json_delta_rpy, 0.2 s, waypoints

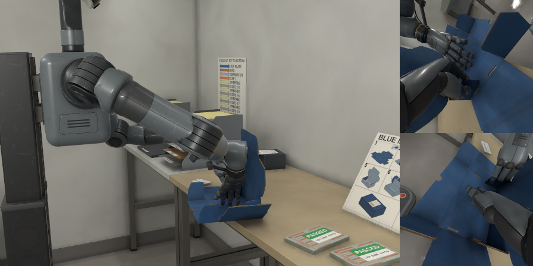R 523 -9 823, -7 -28 -96, 26 92 -29, 28, tips 58 103 74, 33 142 96, 6 153 101, -22 144 97. L 597 166 840, 45 -11 -89, 18 98 -3, 0, tips 16 -43 122, 24 -57 125, 6 -45 64, -13 -42 57. Base. Camera -3 -1288 1344, 31 93 -18, 95 -32 -2

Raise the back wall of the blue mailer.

{"right": {"position": {"x": -17.7, "y": -2.5, "z": -8.0}, "rotation": {"roll": -2.5, "pitch": 1.5, "yaw": 0.0}, "grip": 0.14, "thumb": {"thumb_x": -0.9, "thumb_y": 0.5, "thumb_z": 0.1}, "index": {"index_x": 0.0, "index_y": 0.7, "index_z": 0.3}, "middle": {"middle_x": 0.0, "middle_y": -11.0, "middle_z": 12.0}, "ring": {"ring_x": -0.1, "ring_y": -0.8, "ring_z": 0.5}}, "left": {"position": {"x": -16.4, "y": 1.3, "z": -14.0}, "rotation": {"roll": 0.2, "pitch": 1.0, "yaw": -0.6}, "thumb": {"thumb_x": 3.7, "thumb_y": -22.6, "thumb_z": -10.2}, "index": {"index_x": -2.2, "index_y": 27.6, "index_z": -14.6}, "middle": {"middle_x": 0.0, "middle_y": -0.1, "middle_z": 0.0}, "ring": {"ring_x": 0.2, "ring_y": 0.7, "ring_z": 0.6}}, "base": {"forward": 0.3, "left": 0.0, "turn_left": -0.1}}
